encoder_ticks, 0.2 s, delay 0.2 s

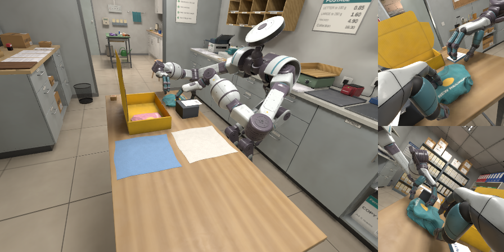R joints 84 48 -36 89 124 -70 -62, 770 -191 61, 6 57 -82, 7 82 57, 44, tips 21 26 153, 30 90 154, 6 90 154. L joints 97 34 -63 126 35 -87 72, 683 -43 31, 13 -22 -97, -98 14 -16, 64, tips 21 -16 153, 30 -101 155, 5 -100 155. Torso joints 286. Base. Camera 1143 1017 525, -37 -77 -52, -92 39 7
3009,2594,1642,3061,3461,1248,1337,44,21,26,153,30,90,154,6,90,154,3155,2431,1333,3487,2443,1056,2870,64,21,-16,153,30,-101,155,5,-100,155,286,0,0,2048

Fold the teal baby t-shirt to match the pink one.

3003,2592,1641,3060,3459,1251,1331,44,21,26,153,30,89,154,6,90,154,3154,2435,1324,3486,2438,1065,2875,65,21,-16,153,30,-101,155,6,-100,154,287,0,0,2048
